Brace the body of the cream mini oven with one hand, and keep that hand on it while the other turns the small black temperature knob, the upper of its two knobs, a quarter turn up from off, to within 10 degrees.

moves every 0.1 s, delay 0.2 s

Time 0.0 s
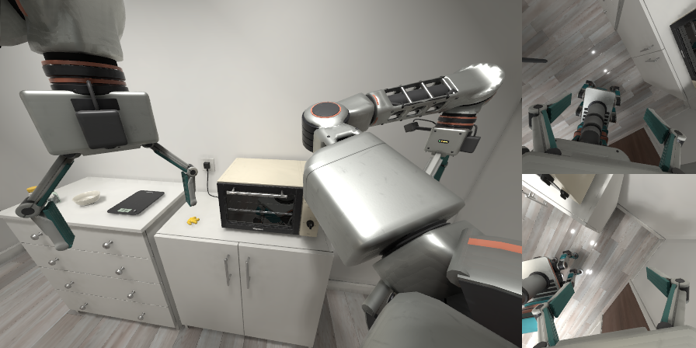C524 R620560356500600500580500560144e538515349 L456542300500600500579500561144e401496239

hold
R500503500 L500503500
R499509501e499511503 L499510501e500504499
R499518501499500499500e498521507 L499520502499500499500e498511500
R499527502e498531510 L498529502e496518502
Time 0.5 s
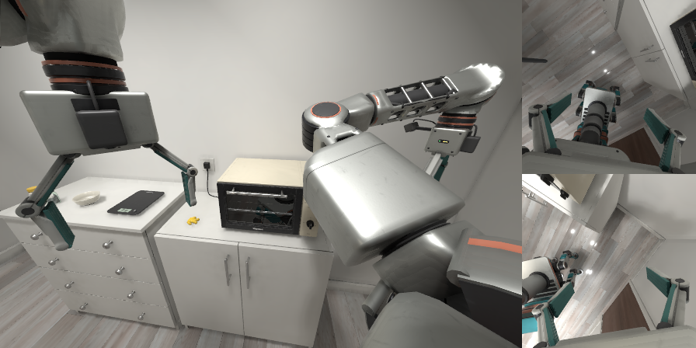C524 R620560356500600500580500560144e538515349 L456542300500600500579500561144e401496239

R499532502e498534512 L498534503e493524505
R499532501499500500500e499534513 L498533502e492526507
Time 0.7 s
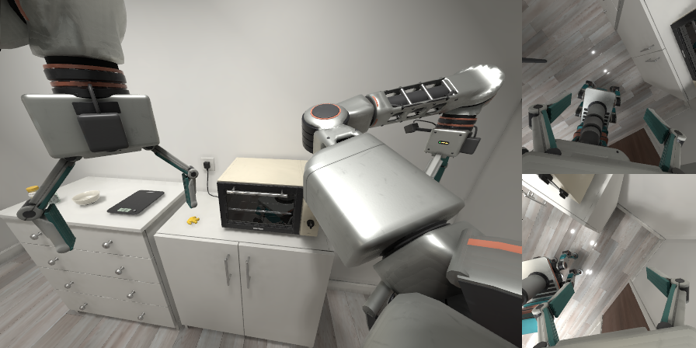C524 R620561356500600500580500560144e538517350 L456543300500600500580500561144e401496238

R500529500e499530512 L499530501499500500500e492526508
R500524500e499526511 L500525500e492524508
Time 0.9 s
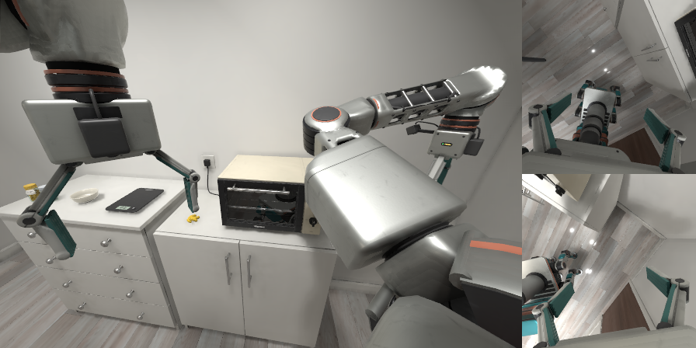C524 R621562354501600499580500560144e539518349 L457545298501600499579500561144e402495237

R500521501e499523510 L500522501e493521507
R500519500e499521510 L500520500e493520506
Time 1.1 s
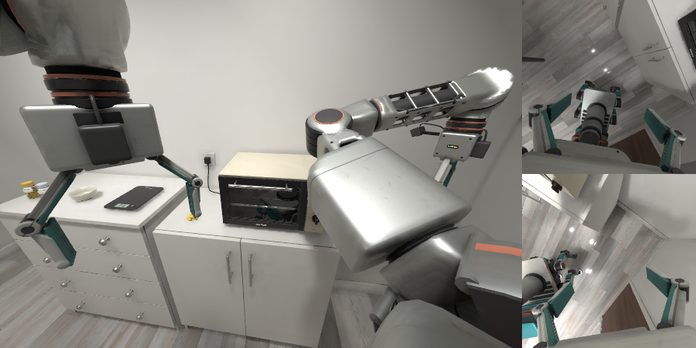C524 R623562352501600499580500560144e541520350 L458545296501600499579500561144e402496236

R500523499e499524512 L500522500e491522507
R500524499e500524513 L500523499e491523508
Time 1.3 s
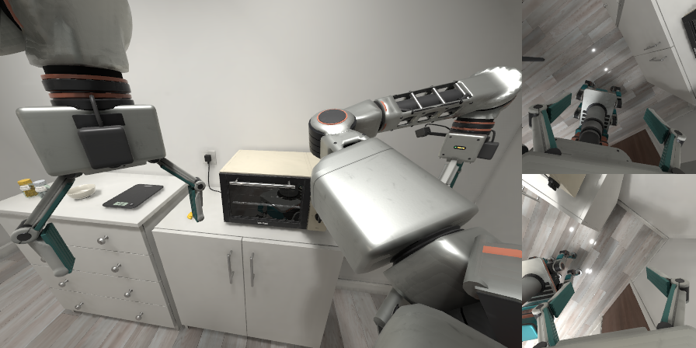C524 R625562349501600499580500560144e543519348 L461546294501600498579500561144e403495235

R500522499e501522513 L501520499501500500500e491522508
R502515498501500500500e503515510 L503513497e494516505
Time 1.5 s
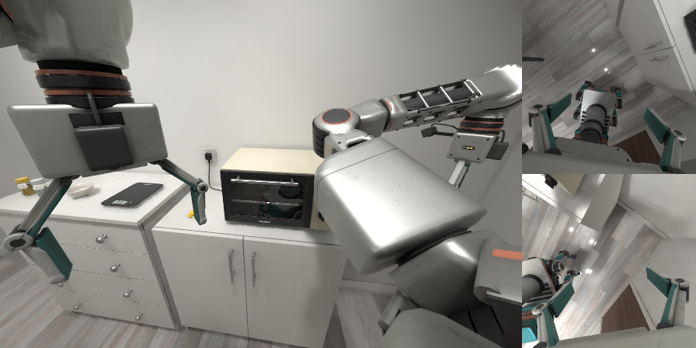C524 R627562347501600499580500560144e545518348 L463545291501600499579500561144e403494233

R502507498502500501500e504506505 L503503496502500501500e498507501
R502502498
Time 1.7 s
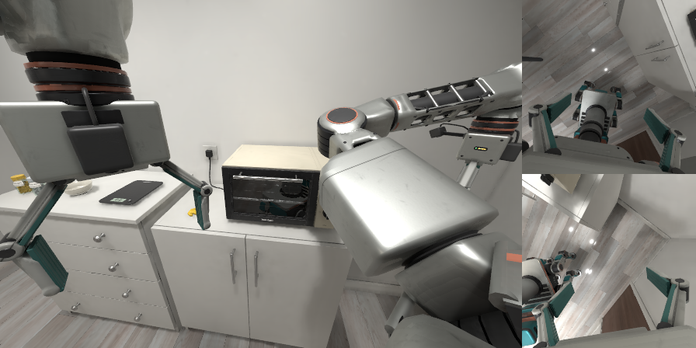C524 R629561344501600499580500560144e547519347 L465545288501600498579500561144e404495232

hold
hold
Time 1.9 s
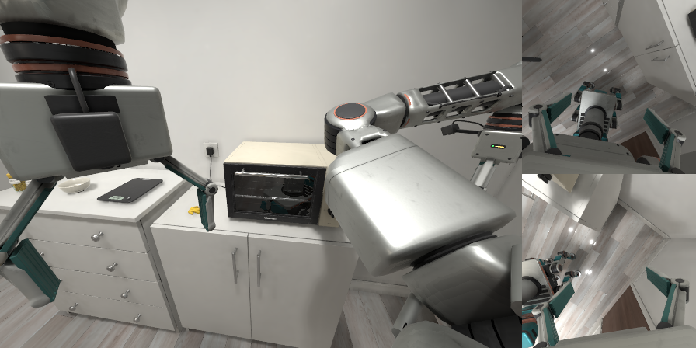C524 R632559340501600499580500560144e551516345 L468542284501600499579500561144e406492229

hold
hold
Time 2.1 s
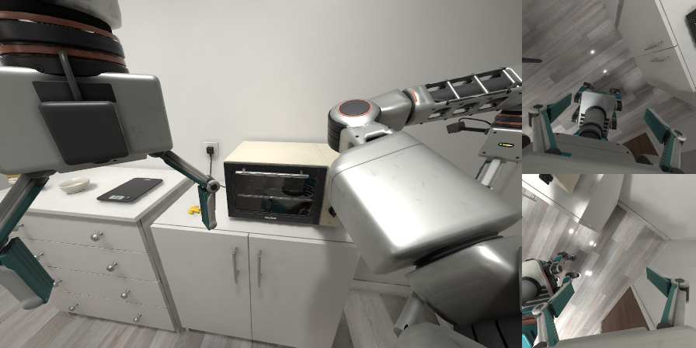C524 R633558339500600501580500560144e552514345 L469540283500600501579500561144e406490228

R499500501500500499460 L500500503501501500460
R496500505501499492460 L501501519507504501460
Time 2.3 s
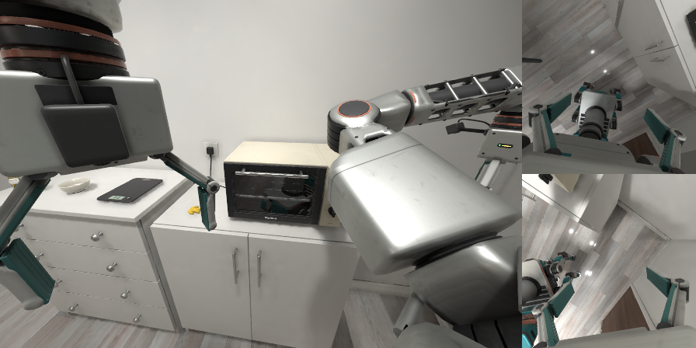C524 R633558339500600500580500561144e552514345 L468540283500600500579500561144e406491228

R491501510502498484460 L502502538513508502460
R487502514503497478460 L502504553518511503500
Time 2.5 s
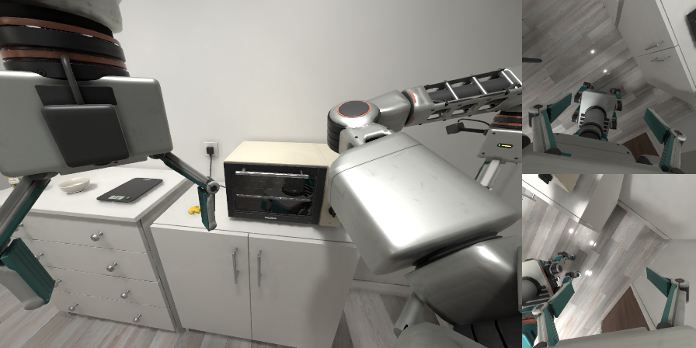C524 R633558339500600500580500560144e551515344 L468540283500600500579500561144e406490228

R485501515503497476460 L502503559521512504460
R486501513503496476460 L503501558522512504460
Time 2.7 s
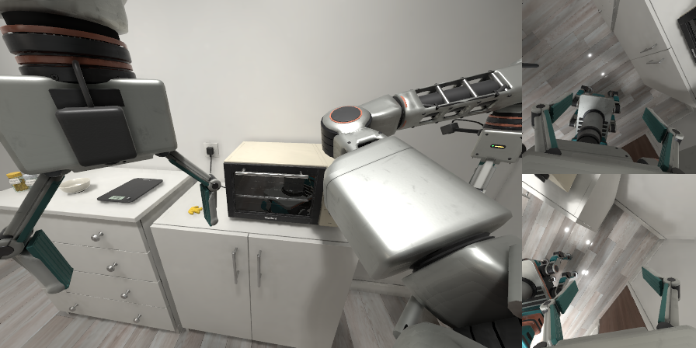C524 R631559341507600502579494561119e547519346 L469541288499600507582497558132e407491229

R486500513503496476460 L503501558522512504460
R485501513503495476474 L502502559522512503460
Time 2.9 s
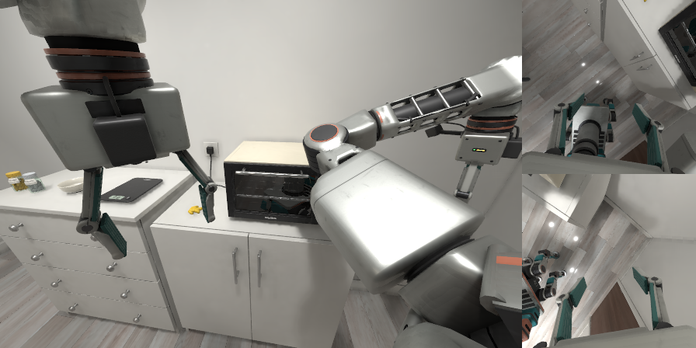C524 R629559343521598504576481562091e539529346 L469541298498598518586493551104e409492231

R484502514502496476500 L502502560522513503460
R484502513502495476500 L503501559523513503460
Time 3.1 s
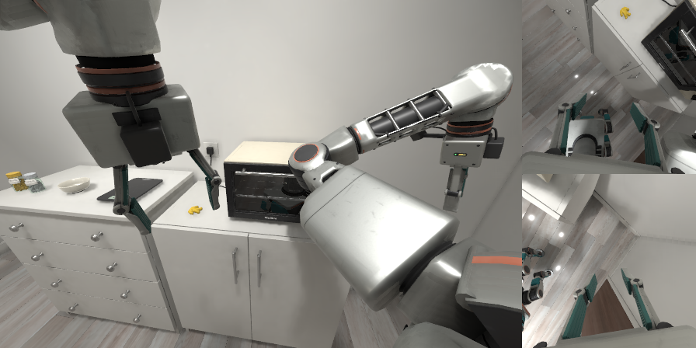C524 R627559345535594506571469564051e532541347 L470541308497595530589489544084e409493233

R484502513502495476500 L504500558523513503460
R484502512502494477500 L504501558523512503476
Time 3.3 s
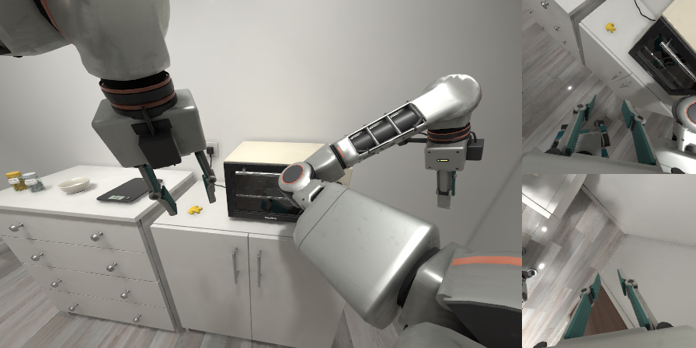C524 R624559347548587509564458565039e527553345 L470542318498591541592486536049e409496235

R482502512502494477500 L503501558522512503500
R482503511502494477500 L503501559522512504500
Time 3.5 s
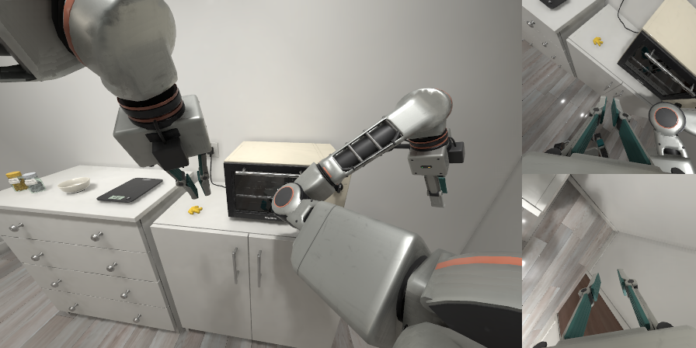C524 R621559349559580511555449566039e523567341 L470542328500585553595484527008e409499237

R481504511502494477500 L503500558522513504500
R480504511502493477500 L504501558522513503500
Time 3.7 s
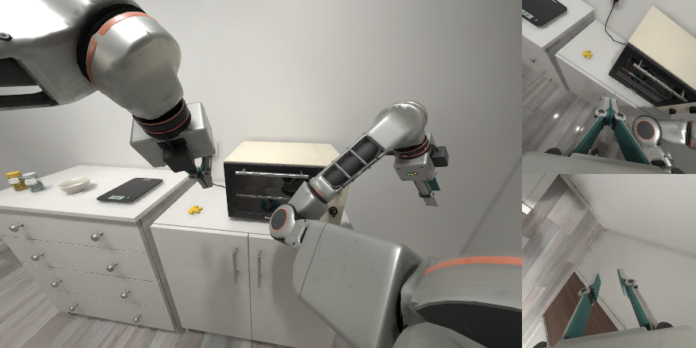C524 R619559351567573514548443567039e522580337 L471542335502580560596483520000e408502240

R479504510502493477500 L503500558523513503500
R479504509502492477500 L503501558523513503500e497541519
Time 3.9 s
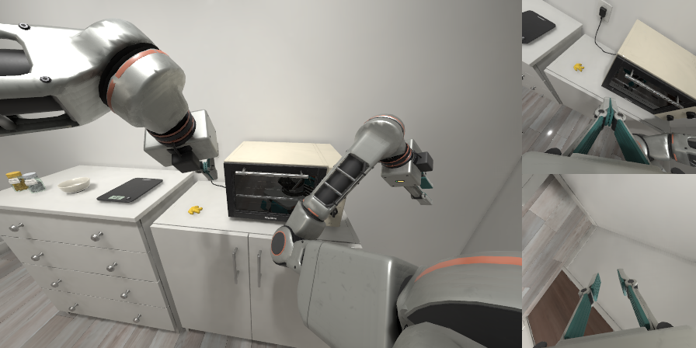C524 R615560353578560518535435567039e523593331 L472542347505570571598484509000e408506243

R479505509502492477500 L504500558523512503500e500543519
R479505508502491477500 L504501557522512503500e504545520
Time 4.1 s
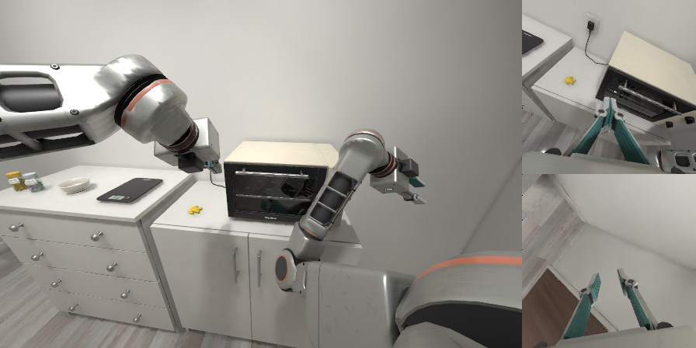C524 R612560355585549522522430568039e526605323 L472542357510561579599485499000e407512245

R478505508502491477500 L504500556522512503500
R477505506502491477500 L503501552521512503500
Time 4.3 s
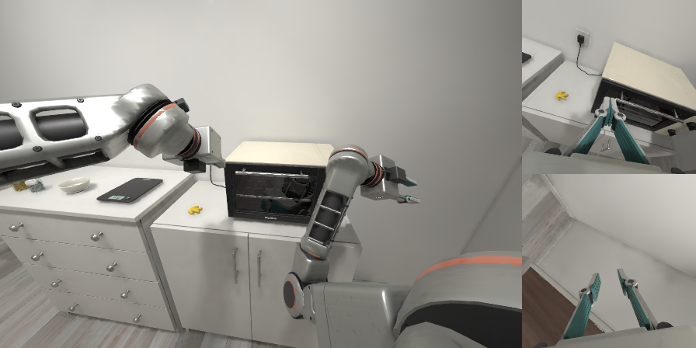C524 R608561356589536527509427568039e532616316 L473542367515551585599488490000e407519249

R477506506502491477500 L503502548519511503500
R477506505502490478500 L502505542516508502500
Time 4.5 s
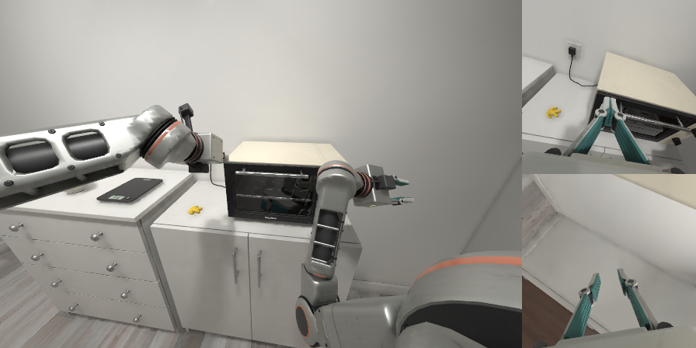C524 R605561357591527531499426567039e540625307 L473542374518543588598490484000e409526252

R477506505502489478500 L501507536512506502500
R477506504501489478500 L501511528
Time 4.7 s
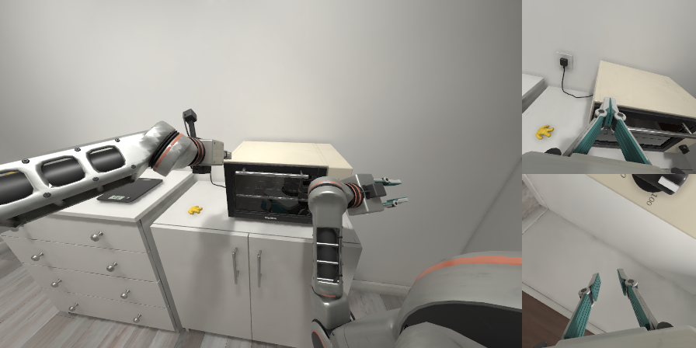C524 R600562359592510537482426565039e549632299 L474542385525531592597496475000e411532255

R477506504501489478500 L501514521504502500500
R477507503501489478500 L501514514
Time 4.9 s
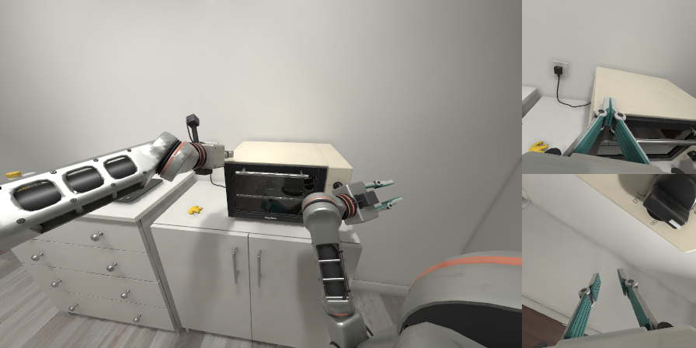C524 R596563359591498542469429563039e559636292 L474543391529524593596499471000e415537257

R477507503501488478500 L500513508e507515504
R476507502501488478500 Le503512502
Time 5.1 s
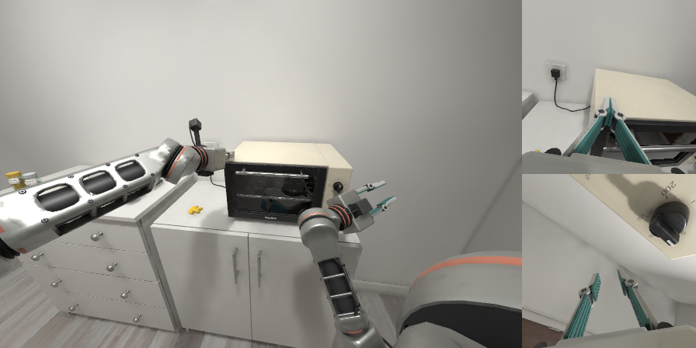C524 R593564360588489547459432561039e569638286 L474545394530522593595500469000e418539259

R476507502501487479500
R476508502501487479500
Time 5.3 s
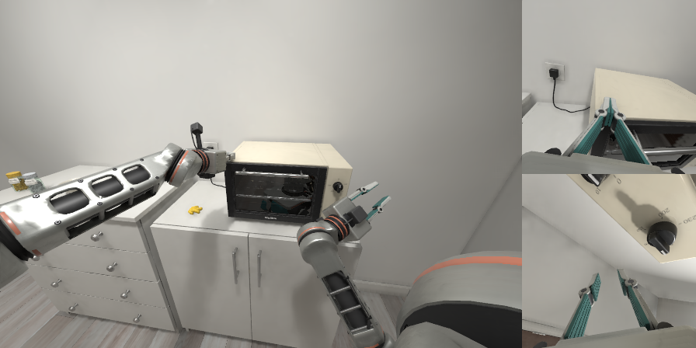C524 R588566361581475553444439556039e580638281 L475547397530521593595500469000e420541260

R477508502501487479500
R477507502501487479500
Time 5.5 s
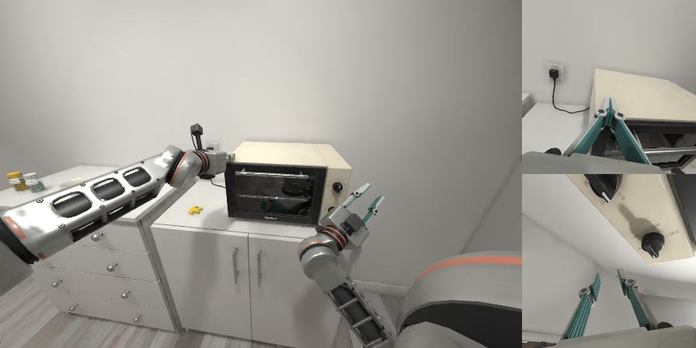C524 R584567361573465559433447551039e590636277 L474547397530520593595500469000e420543260

R477507502502487479500
R477507501502487479500
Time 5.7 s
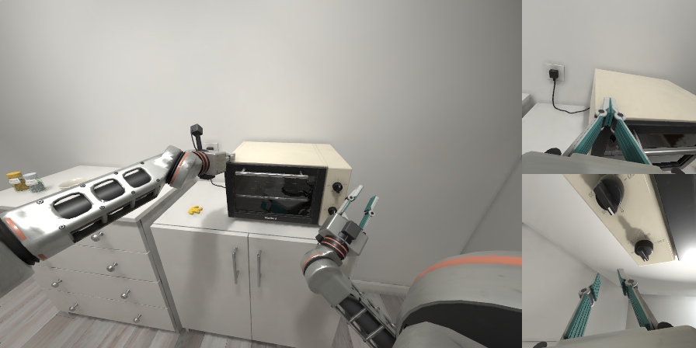C524 R580568361563456564423456545039e601633274 L474547397530520593595500469000e420543260

R477507501502486479500
R477507500502486480500
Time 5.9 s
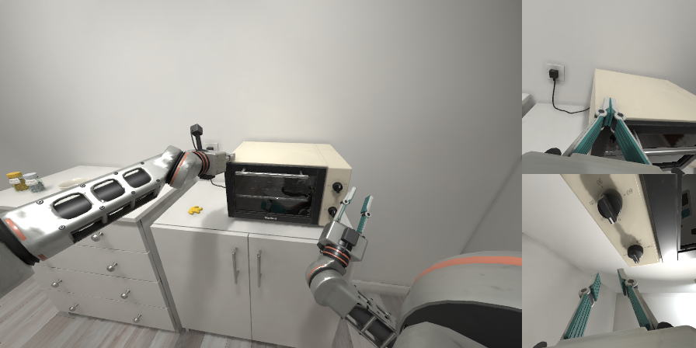C524 R577569361555450567416463540039e610628273 L474547397531519593595500469000e419543260

R478507501502486481500
R480507501501488483500
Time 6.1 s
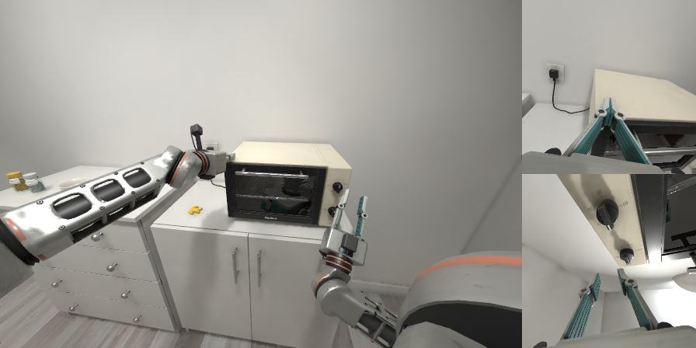C524 R572570361540441571408476531039e618623273 L475547397531519593595500469000e419543260

R484505501501490486500
R489503500501494491500
